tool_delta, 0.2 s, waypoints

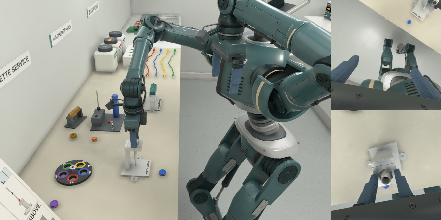R -103 622 872, 0 100 0, 6 0 100, 36. L 166 331 753, 0 100 0, -25 0 97, 110. Base. Camera 752, 1 49 87, 100 -1 0

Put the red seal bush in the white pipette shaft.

R500505485 L501500499500501500500 B500500500
